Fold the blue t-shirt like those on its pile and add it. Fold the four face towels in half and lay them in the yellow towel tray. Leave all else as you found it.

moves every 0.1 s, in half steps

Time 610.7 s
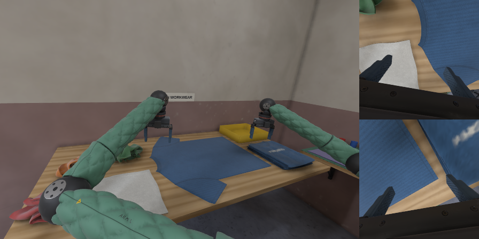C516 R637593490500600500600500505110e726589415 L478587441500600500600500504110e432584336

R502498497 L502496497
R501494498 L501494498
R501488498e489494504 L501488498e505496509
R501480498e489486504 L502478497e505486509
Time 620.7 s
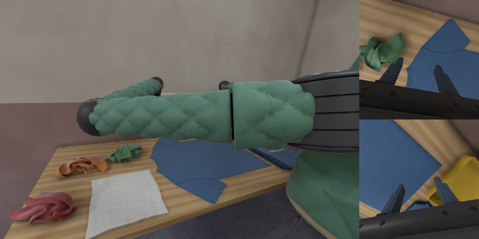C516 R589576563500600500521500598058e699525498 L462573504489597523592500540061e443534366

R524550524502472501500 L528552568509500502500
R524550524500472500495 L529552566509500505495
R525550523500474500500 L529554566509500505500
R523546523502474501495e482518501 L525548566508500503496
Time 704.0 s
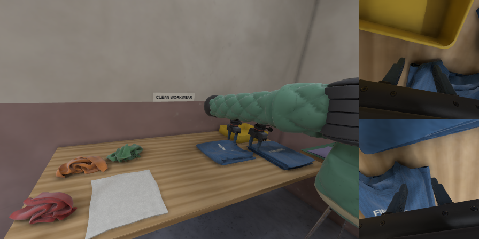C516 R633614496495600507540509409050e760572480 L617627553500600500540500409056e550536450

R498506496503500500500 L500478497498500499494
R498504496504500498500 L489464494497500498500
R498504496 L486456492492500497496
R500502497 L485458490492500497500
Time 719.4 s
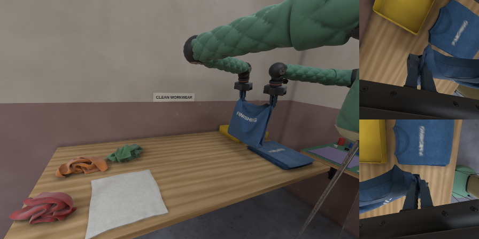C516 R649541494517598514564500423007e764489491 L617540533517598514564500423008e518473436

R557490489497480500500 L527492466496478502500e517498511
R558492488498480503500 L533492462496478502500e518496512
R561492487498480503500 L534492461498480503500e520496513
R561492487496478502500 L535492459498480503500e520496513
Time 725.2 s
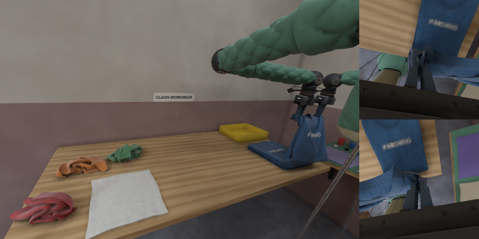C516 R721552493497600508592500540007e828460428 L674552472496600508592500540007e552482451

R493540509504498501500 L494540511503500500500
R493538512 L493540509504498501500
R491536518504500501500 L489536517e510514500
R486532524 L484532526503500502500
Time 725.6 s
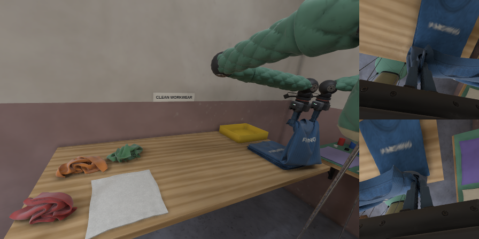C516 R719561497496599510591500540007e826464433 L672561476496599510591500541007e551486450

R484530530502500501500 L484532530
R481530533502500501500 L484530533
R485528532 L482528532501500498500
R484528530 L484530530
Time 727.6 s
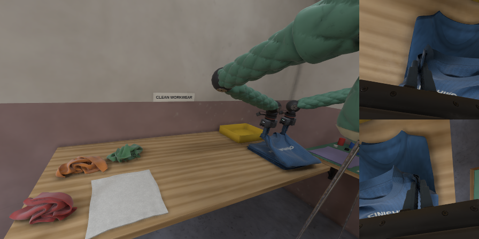C516 R703599534497600507592500540007e801489464 L656599513497600507592500540007e554503447

R487532526495500496500 L486530527496500499500
R486532524495500496500 L487532526494500498500
R487532526494500498500 L486534524495500496500
R488530524494500498500e453524534 L486532524495500496500
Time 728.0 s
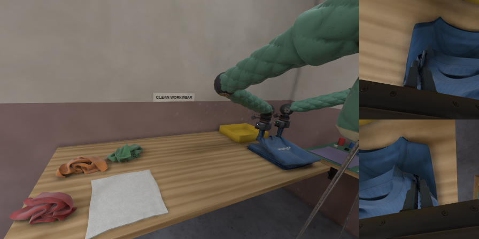C516 R700607540499600502592500540007e793495469 L653607519499600503592500540007e557508446

R489524517495500496500e458524528 L489524517494500498500
R492514514497500498500e465522521 L491516511
R495506503 L496506505498498499500
hold
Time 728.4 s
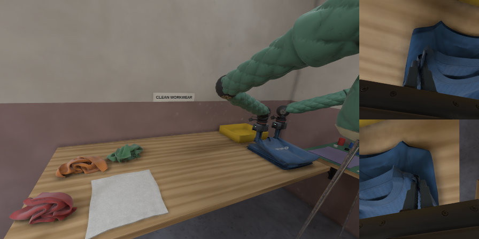C516 R699610543500600500592500540007e789497472 L652611522500600499591500540007e560511445

hold
R500496497 L498496496502500501500
hold
hold
hold
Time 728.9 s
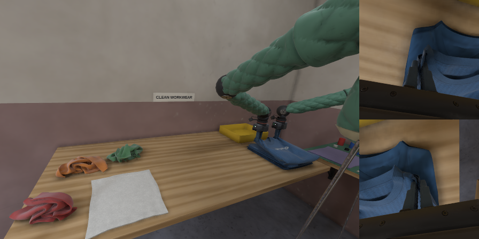C516 R699610543500600500592500540007e788497472 L652611522500600500591500540007e560511445

hold
R500496497
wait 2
R496498505 L496500505
R494502511 L493502512
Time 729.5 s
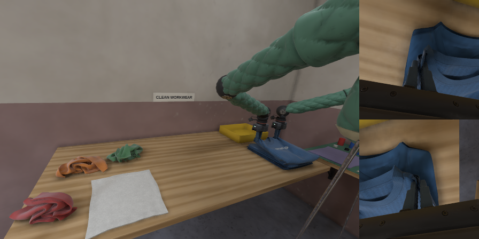C516 R699611544500600500592500540007e788497473 L652611523500600500592500540007e560511445

R490508515 L489506517
R491512518 L489512520501500498500
R491514518 L489516520
R492516517 L490516515
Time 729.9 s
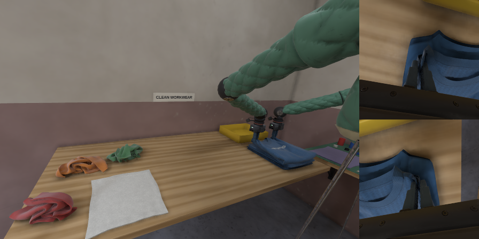C516 R697614548500600500592500540007e784500475 L650615527501600500592499540007e563513445

R493520512 L490518513e537512504
R496522512 L490520510
R498518509 L492516507
R496512505 L495514503
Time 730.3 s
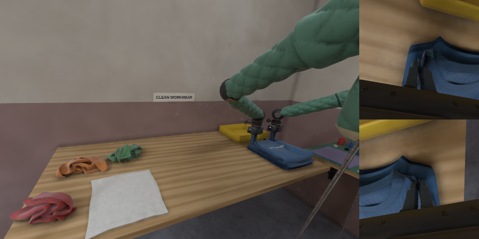C516 R696619551500600500592500540007e781503476 L648619530501600500592499540008e565514445

R497506500 L497506500
hold
hold
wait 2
R506500499501500498512 L494502495500500500511
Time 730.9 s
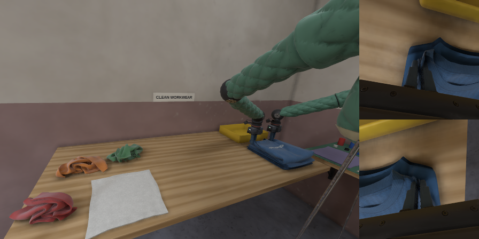C516 R696620551500600500592500540007e780503476 L648620530501600500592499540008e566515445

R512500502500500497529 L487502490500500503528
R517500504 L480502487
R521498506500500500515 L476502486500500500514
R528498510 L470500484
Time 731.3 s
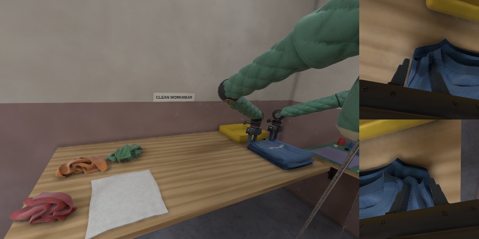C516 R700620553501600500592500540041e781503476 L645620529500600500592500540041e562515444

R533496511 L464500481
R531494509e493500505 L467498481
R523492506 L474494484
R516484505 L480488487
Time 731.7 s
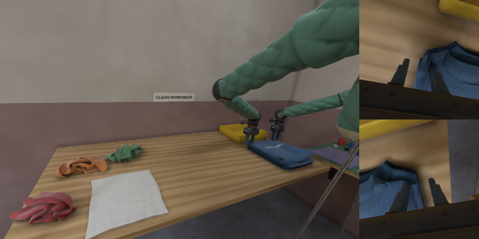C516 R706620555500600500592500540041e783501475 L639620526501600500592499540041e555515442

R510478500497500498503 L487480490496500502503e509494505
R507466498494500498500 L492470491493500499500e509488507
R505460497494500498500 L495462491492500497500
R507458495494500495500 L495458491492500497500
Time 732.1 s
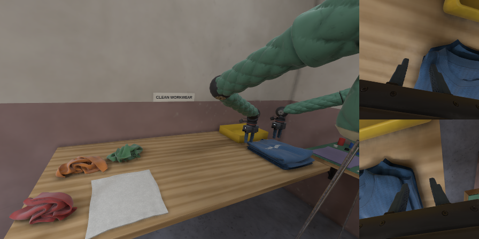C516 R708614555502600496592500540044e785499475 L637614524501600496592500540044e552511442

R505456494492500497500 L497456490492500497500
R502458494494500498500 L500460490494500498500
R503464492494500498500 L501462493494500498500
R503466492494500498500 L501466493494500498500
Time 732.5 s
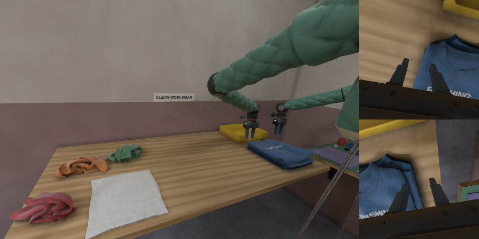C516 R709606555504600491591500540044e786496475 L637606523503600491592500540044e549508443

R503466492495502496500 L500466490494500498500e512492507
R502464491495500496500 L502466488494500498500e512490507
R502464488494500498500 L502466488495500496500e512494507
R503464487494500498500 L502464488495500496500
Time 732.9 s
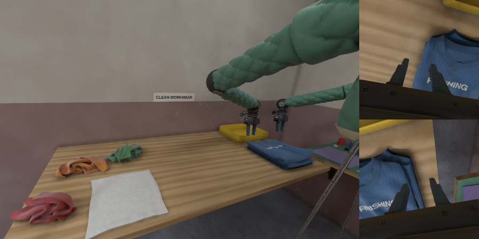C516 R710599553506599487592500540044e787493475 L637599521505599487592500540044e547505443

R504466488494500498500 L502466488494500498500
R503466490494500498500 L503466487494500498500
R504466488495500496500 L504466485494500498500
R506464487495500496500 L506466487
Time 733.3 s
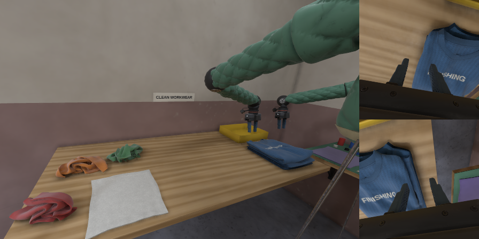C516 R711592551508598483592500540044e789490474 L638592519507598483592500540044e545503443

R504464485494500498500e493490509 L504466485496500499500
R504466485494500498500 L502468484494500498500
R504466485495500496500 L502468484495500496500e512496507
R505466484494500498500 L505464484495500496500e512492507
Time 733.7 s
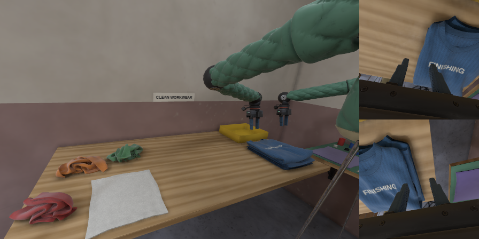C516 R712585549510597479592499540044e791487474 L639586516509598480592500540044e543500443

R505466484494500498500 L505466484494500498500e514492508
R504472485 L504474485
R503480490498500499500 L503480490498500499500
R501488493 L501488493498500499500
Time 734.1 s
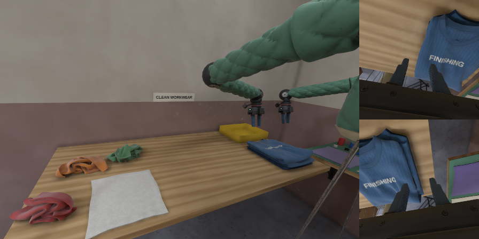C516 R713580546511597477592500540044e792485473 L640580514510597477592500540044e542498443

hold
L500498497
hold
hold
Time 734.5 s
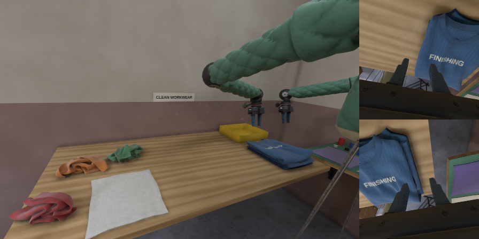C516 R713579546511597477592500540044e792485473 L640580514510597476592500540044e542498444

B500506500
B499518500
B499530500
B500541499
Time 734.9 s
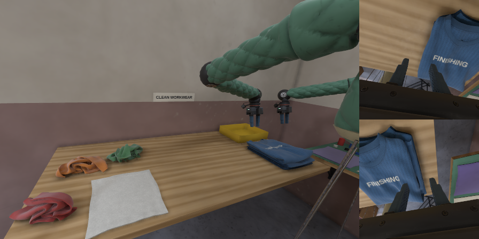C516 R707580544510597476591500540044e786485470 L635580511509597476592501540044e534498439

B500552498
B499559498
B499563500
B498562501
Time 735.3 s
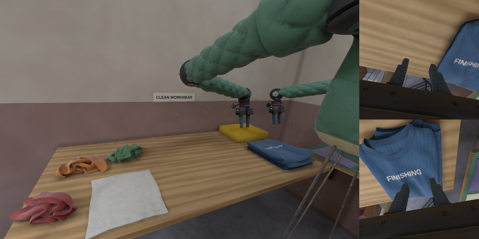C516 R684578532511597477592499540044e765484459 L611579499510597477592500540044e511497429

B497563501
B497556502
B497549502
B498540501
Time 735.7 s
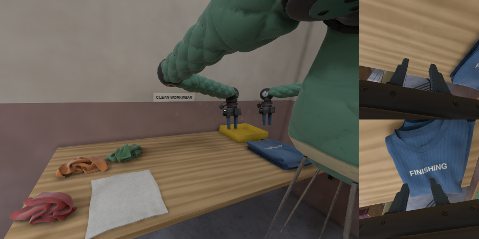C516 R661579522511597477592499540044e741485448 L588580489510597476592500540044e492498419

B499532501
B499519501
hold
hold
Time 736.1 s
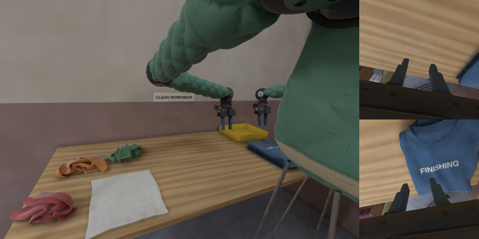C516 R653579517511597477592499540044e733485444 L580580485510597477592500540044e483498415

hold
hold
hold
hold
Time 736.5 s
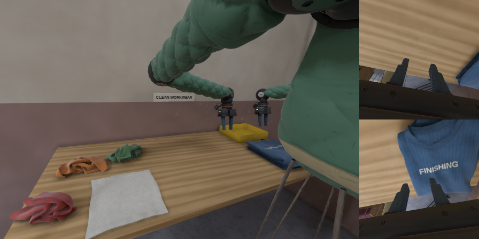C516 R654580518511597476592500540044e733485445 L581580486510597476592501540044e482498415

hold
hold
hold
R484498485502498501500 L484498485501504498500
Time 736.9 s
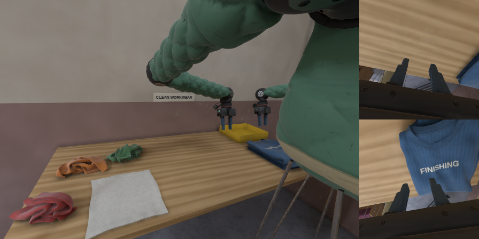C516 R653579518511597477592499540044e733485445 L580580485510597477592500540044e482498415

R464496469500494503500 L462496470503506500500
R441494453502490504500 L438496453506510499500
R424494442503486505500 L425496440506514499500e433496465
R417496437503484505500 L419498435504514498500e432494461
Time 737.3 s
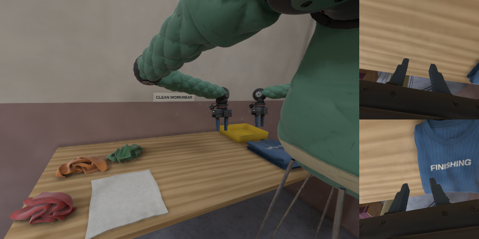C516 R642579509510597479588502547044e732486445 L568580476509597479594499533044e468497408

R420496436502484504500 L422496438504514498500e434496458
R425498437502486504500 L423498439504516498500e435496456
R423500436502484507500 L425500437504518498500e436492455
R426500436502484507500 L429498438504516498500
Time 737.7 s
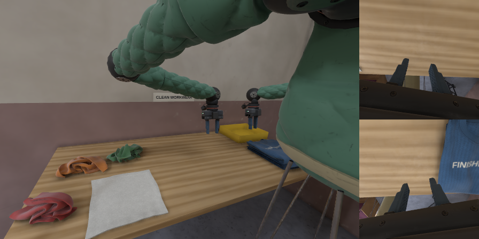C516 R624579495508598482582503557044e727489448 L551580463508598482598496521044e450494396

R426498436502484504500e459518526 L426498439506516499500
R425498437502484504500e451518530 L427500437504518501500
R421498435502482504500 L424500435503518500500
R423498433501482506500 L427498437504516498500
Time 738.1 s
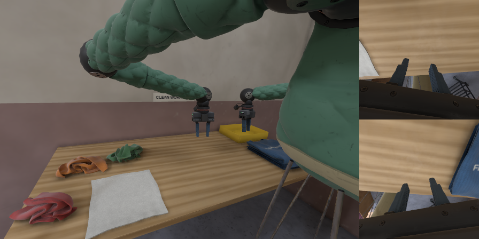C516 R607580481507599485573505568044e720492453 L535580450506599485600495508044e435492382

R426500436501482506500 L429498438504518498500
R426500436502482504500 L430498437504518498500e450486437
R427500434502482504500 L432500438503518500500
R427500434503482505500e435524527 L430500437504520501500
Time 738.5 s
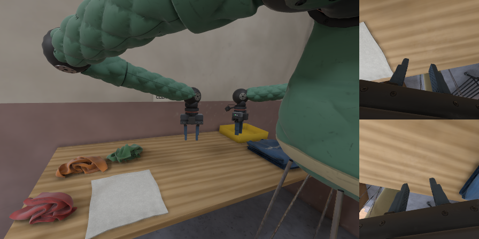C516 R590580468506599487563506577044e709498457 L519580436506599487600494494044e422488367

R429500435503482505500e435522527 L433500439506518499500
R424500435502482504500e428526527 L430500437503518500500
R427500434502482504500e426528523 L433500436503520500500
R427502434502480504500 L433500436503520500500
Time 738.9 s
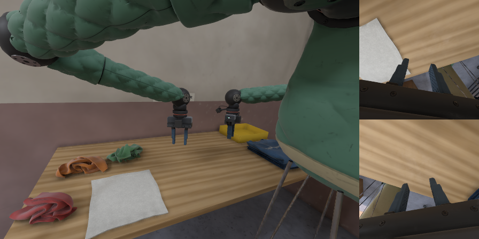C516 R574581454504599490552507585044e696502462 L504581423504599490598494479044e412485349

R428502433502480504500 L436502436503520500500
R430500434502480504500 L437502437503520500500e472486426
R431500435503480502500 L439500439503520500500e475482426
R433504436503480502500 L439502441504520501500e477482426
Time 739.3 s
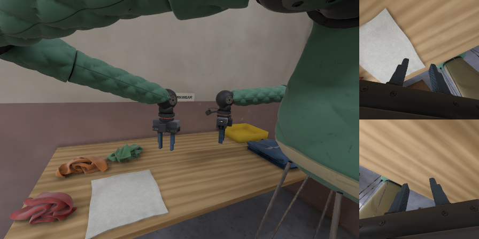C516 R558582440504600492538506593044e679508466 L489582410504600492593494464044e405481330

R433506436502478504500 L441506440504520501500
R435510438502478504500e413524507 L442508441503520500500
R434512435500478503500e407522505 L442512438503522500500
R436516436502480501500e409526499 L445516441503522500500
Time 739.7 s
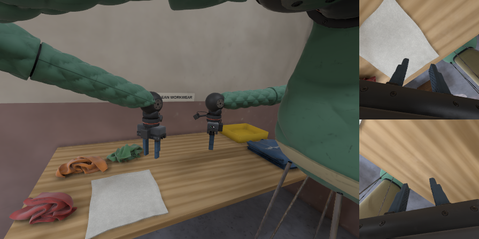C516 R543584425503600494521505598044e660514468 L476584396503600495586495449044e400478310

R437520435503478502500e408528493 L446520439502522501500
R437524435502476504500e409528489 L447522438503522502500
R437526435502476504500e409526486 L446524439503524502500
R438528433502476504500e407526482 L449528439503524500500
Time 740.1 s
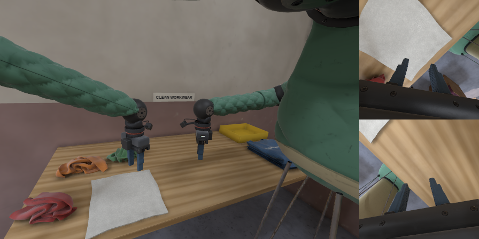C516 R528590411502600496504504600044e640519466 L463590383502600496576496435044e399476292

R437530435503478502500e408528478 L449530439503524500500
R438532433502476501500e406526474 L449532439502524501500
R439532436500476503500e410522472 L451532440503524502500
R438536433502476504500 L450536437503524502500
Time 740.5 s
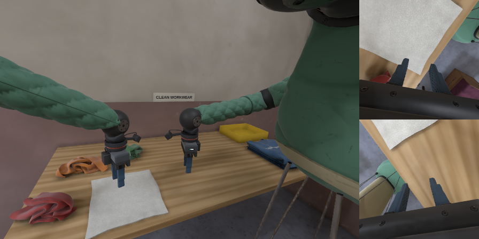C516 R513598397501600498485503599044e620525461 L451598370501600498562498422044e400474277

R440534434503474502500 L452536439502524501500
R441536433502474501500 L453534440502524501500
R441536435502476501500 L455534441502524501500
R453528447502480501500 L463528450502520501500
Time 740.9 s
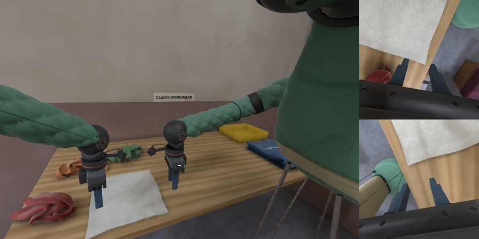C516 R499606382501600499466501594044e602530452 L439606356500600499546499411044e403473265

R467516464500486503500e449504474 L476520466502514501500
R487508482500492503500 L490508484502508501500
hold
hold
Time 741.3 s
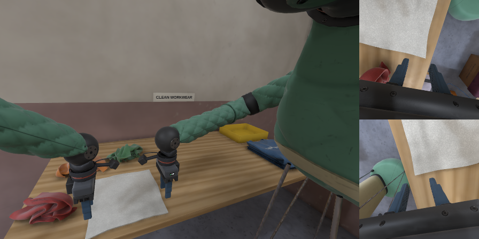C516 R494609377500600500460500592044e596530449 L436609352500600500540500408044e403473261

L503496500
hold
hold
R502498497
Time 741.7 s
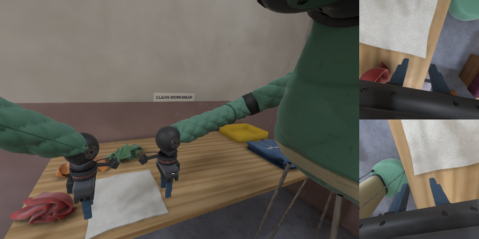C516 R494609377500600500460500592044e596530449 L436609352500600500540500408044e404472261

L504498498
hold
hold
hold
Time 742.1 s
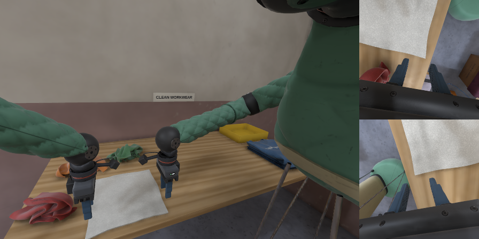C516 R494609377500600500460500592044e596531449 L436609352500600500540500408044e403473261

hold
R501510498502500501500 L504510498
R501526498 L502524497502500501500
R500542500503500502500 L502540497
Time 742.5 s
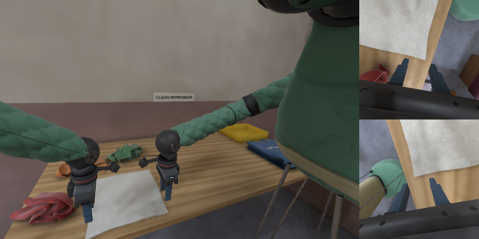C516 R494613377500600501460499592044e596532448 L436613352500600501540501408044e403474263

R498552499 L501552496503500502500
R498556499504500501500 L502556494505500504500e493522541
R497554498506500502500 L504552495e492518545
R497544498 L502542497504500501500e495518535
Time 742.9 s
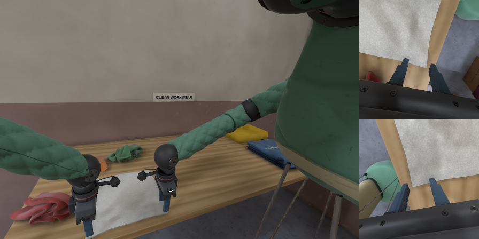C516 R493626377499600504460496591044e595537444 L436626351498600503540504408044e402478270

R501530498503500502500 L502530497
R503514500 L504514495
hold
hold
hold
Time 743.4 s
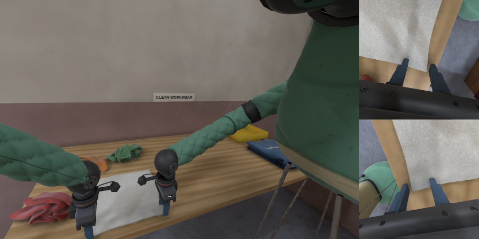C516 R493629377498600505460494591044e595539443 L436629351498600504540505408044e402480272

hold
R500498500 L503498500
R501500498 L503500500
R503502500
R503502500 L503500500
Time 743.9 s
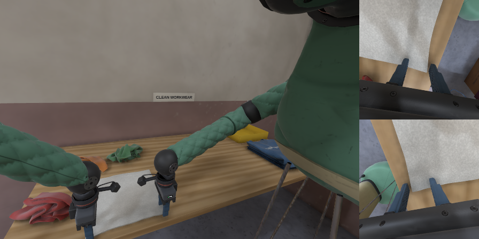C516 R493630377498600505460495591044e595539442 L436630351498600504540505408044e402480273

R503502500 L504502498
R503502500 L502502497
R503504500 L501502498
R503504500 L503502500
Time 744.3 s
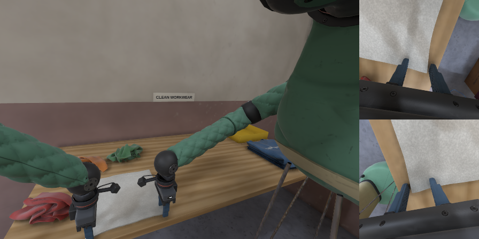C516 R493631377498600505460495591044e595540442 L436631351498600504540505408044e402480273

R503502500
R503502500 L502500497
R503502500500500500495 L501502498500500500493
hold
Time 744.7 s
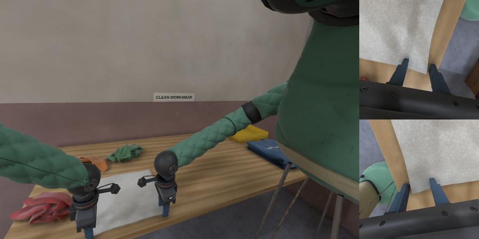C516 R493631377497600505460494591044e595540442 L436631351498600505540505408038e402481274

L504500498499500502490
R503504500
L504502495500500500510
R503502500
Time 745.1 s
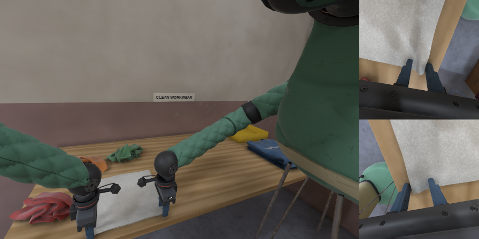C516 R493631377497600505460494591039e595540442 L436631351498600505540505409035e402481274

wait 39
R503504500
hold
R503502500
hold
L503502500
hold
hold
R503502500498500499492 L503502500498500499492
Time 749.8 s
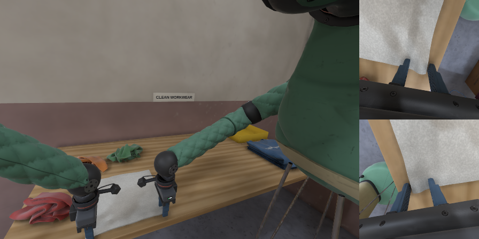C516 R493631377497600505460494591039e595540442 L436631351498600505540506409039e402481274

hold
L501500498
R504504498500500500490 L502502497
hold
